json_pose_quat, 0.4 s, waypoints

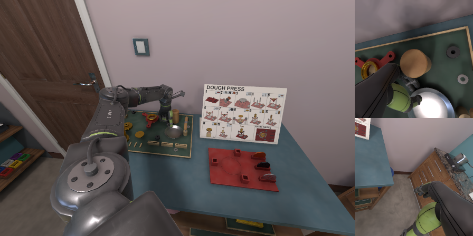R 423 -294 251, 0 0 -100, 100 0 0, 96, tips 15 -12 123, 21 106 124, 4 106 125, -13 107 122, -28 104 102. L 438 578 27, -16 -52 -84, -24 -80 54, 14, tips 15 -32 124, 24 -61 126, 6 -61 126, -10 -40 66, -22 -39 60. Base. Head 51 38. Camera 76 68 574, 50 61 -62, 77 -63 0
{"right": {"position": [0.423, -0.294, 0.251], "rotation": [0.001, -0.707, -0.707, 0.001], "gripper": 0.096, "thumb": [0.015, -0.012, 0.123], "index": [0.021, 0.106, 0.124], "middle": [0.004, 0.106, 0.125], "ring": [-0.013, 0.107, 0.122], "little": [-0.028, 0.104, 0.102]}, "left": {"position": [0.438, 0.578, 0.027], "rotation": [0.280, 0.949, -0.138, -0.041], "gripper": 0.014, "thumb": [0.015, -0.032, 0.124], "index": [0.024, -0.061, 0.126], "middle": [0.006, -0.061, 0.126], "ring": [-0.010, -0.040, 0.066], "little": [-0.022, -0.039, 0.060]}, "base": [0.000, 0.000, 0.000], "head": [0.886, 0.665]}

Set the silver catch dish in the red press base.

{"right": {"position": [0.423, -0.294, 0.252], "rotation": [0.001, -0.707, -0.707, 0.000]}, "left": {"gripper": 0.000, "thumb": [0.015, -0.039, 0.125], "index": [0.024, -0.052, 0.126], "middle": [0.006, -0.053, 0.126], "little": [-0.021, -0.039, 0.060]}}
